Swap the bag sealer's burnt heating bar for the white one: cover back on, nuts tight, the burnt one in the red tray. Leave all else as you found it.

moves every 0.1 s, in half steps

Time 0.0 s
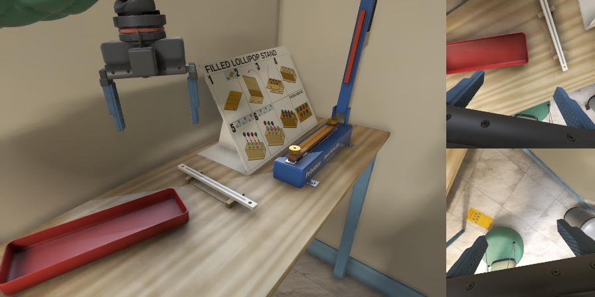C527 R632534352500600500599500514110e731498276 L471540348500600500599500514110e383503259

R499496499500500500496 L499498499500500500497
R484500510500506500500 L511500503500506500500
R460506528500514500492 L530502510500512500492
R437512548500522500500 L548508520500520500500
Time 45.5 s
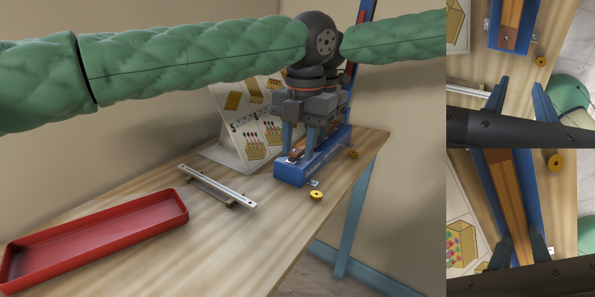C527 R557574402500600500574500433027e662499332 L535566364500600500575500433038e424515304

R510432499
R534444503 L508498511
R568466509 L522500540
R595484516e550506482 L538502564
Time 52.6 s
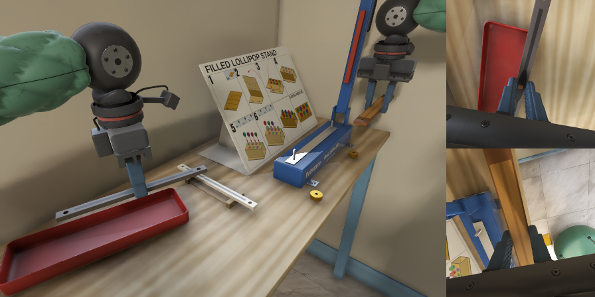C527 R596560408500600500574500433027e688495319 L461566338500600501549500413015e374520246

L445516495
L421526494
L417532492500502500500
L426544494
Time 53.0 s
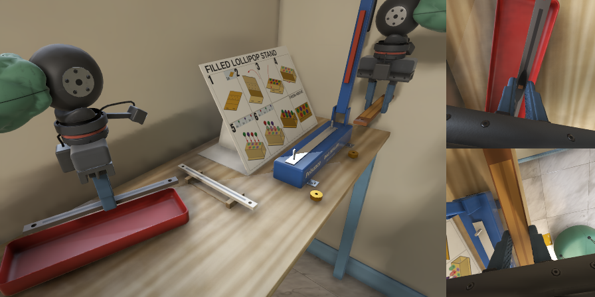C527 R596560407500600500574500433027e688495319 L445573337501600500548500412015e370523236

L448554495e493518479
L472566497e499516496
L492566500
L501558499
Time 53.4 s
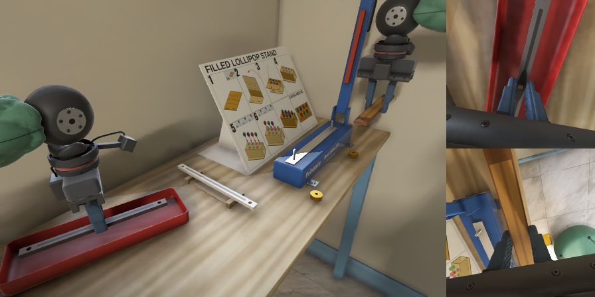C527 R596560408500600500574500433027e688495319 L439587337500600500548500412015e369526232

L503542497
L503518497
hold
L503496500
hold
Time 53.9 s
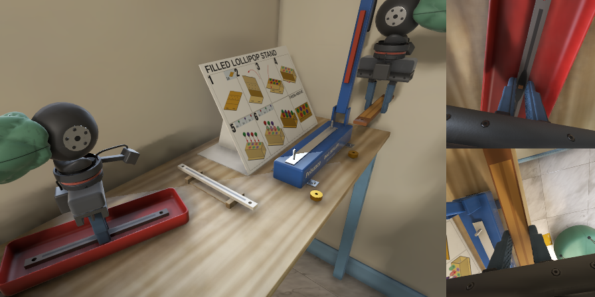C527 R596560408500600500574500433027e688495319 L439591337500600500548500412015e369528232

hold
hold
R501498499
hold
hold
L501496499
hold
hold
L501496499500500500517
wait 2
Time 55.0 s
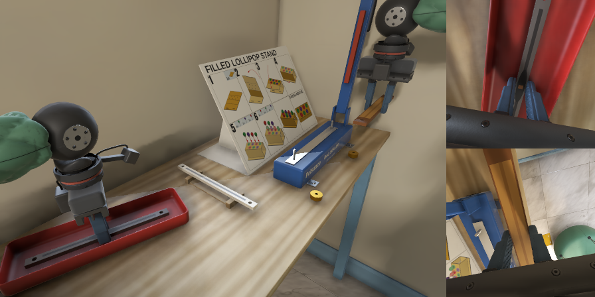C527 R596560408500600500574500433027e687495319 L439591337500600500548500412027e369528232

hold
L501480499
L501450499
L506422500500498500500
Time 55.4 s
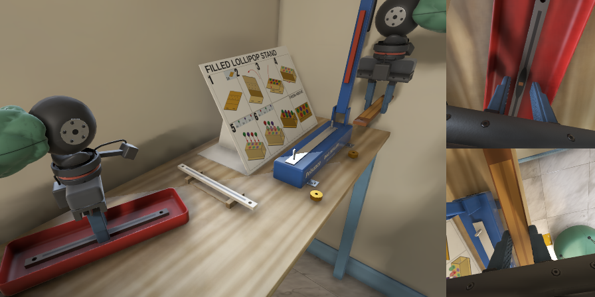C527 R596560408500600500574500433027e687495319 L439587337500600500548500412032e368527232

L514410503500490500500e510472524
L532420516500472500504
R503498500 L555446530500448500500
L573472540500430500504
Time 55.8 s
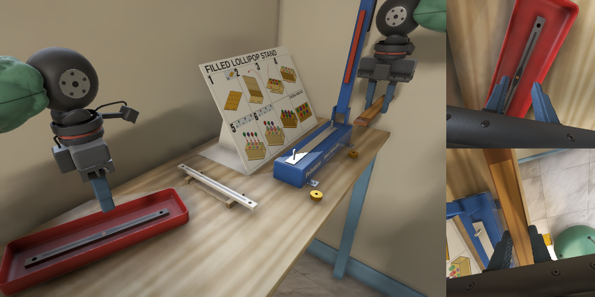C527 R596560408500600500574500433027e687495319 L446572340500600501565500424036e371522238

L579486543499424501500
L579488543500424500503e540494589
L579488543500424500500e542488585
L578486542500424500504
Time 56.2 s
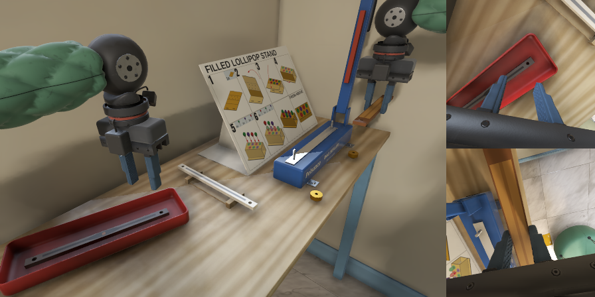C527 R596560408500600500574500433027e687495319 L461570350500600500595500469043e378520254

L579488540500424500500
L580488542500422500504
L580488542501422499500e555494581
L579488543503422500503e556488577
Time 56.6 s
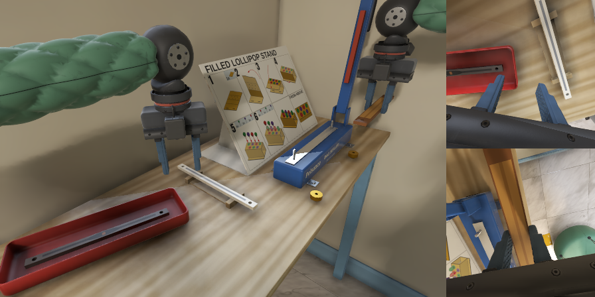C527 R596560408500600500574500433027e687495319 L478568358500600499597500524051e388518270

L578488542501424501500
L572490539500430500500
L558490530500444500500
L534492517501464499500
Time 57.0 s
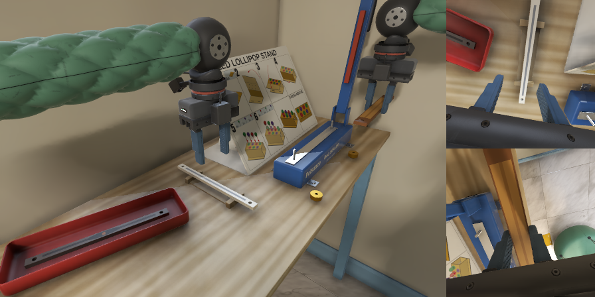C527 R596561408500600500574500433027e687495319 L493566366499600499574501567054e399516282

L517494506501482499500
L500496500501494499503
L499498499500500500500
hold
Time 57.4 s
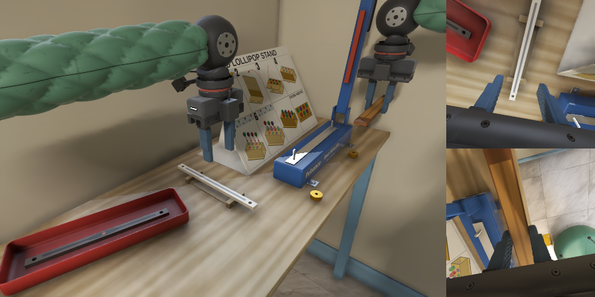C527 R596560408500600500574500433027e688495319 L495566368500600500568500573055e400516284

hold
hold
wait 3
R497496497
L497498497
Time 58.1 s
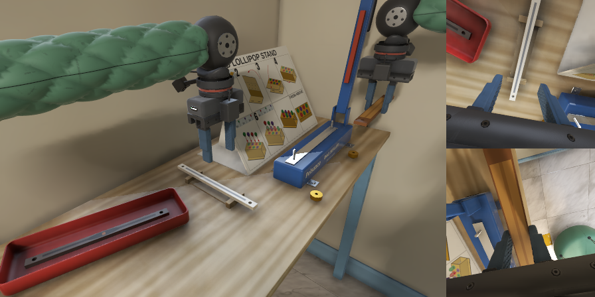C527 R596560408500600500574500433027e688495319 L495566368500600500569500573057e400516284

hold
hold
hold
L509528489500500500490
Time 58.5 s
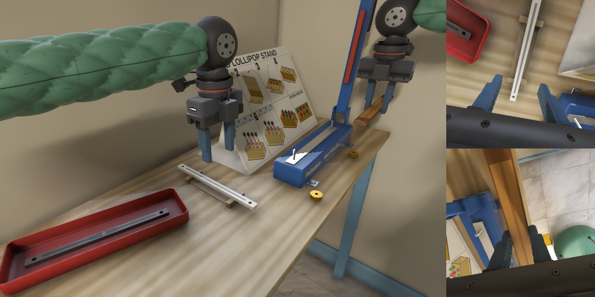C527 R596560408500600500574500433027e687495319 L495566367500600500569500573057e400516284

L516560482500500500483e507528510
L517578483
L513576487503500500487
L507570490
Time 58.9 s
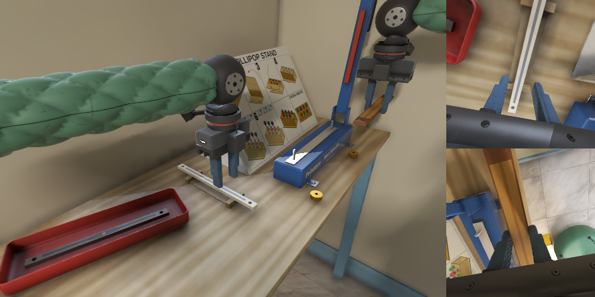C527 R596560408500600500574500433027e687495319 L498583364500600500569500573038e400522284

L501552496500500500500
L500528497
hold
hold
hold
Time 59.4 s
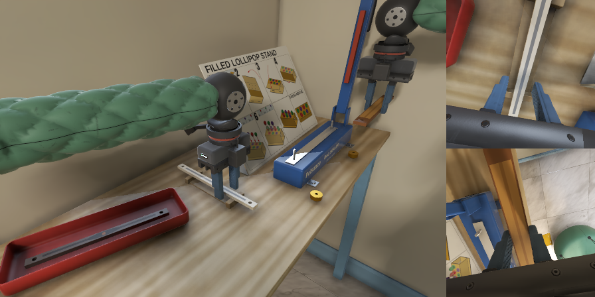C527 R596560408500600500574500433027e687495319 L498588364500600500569500573038e400526284

L499498499500500500462
hold
hold
hold
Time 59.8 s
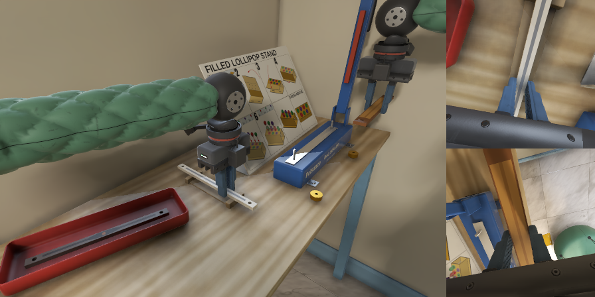C527 R596560408500600500574500433027e687495319 L498589364500600500569500573015e400526284

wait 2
L501480499
L501454499e507482507
L504428496e506472506
L510416490500502500500e507468507
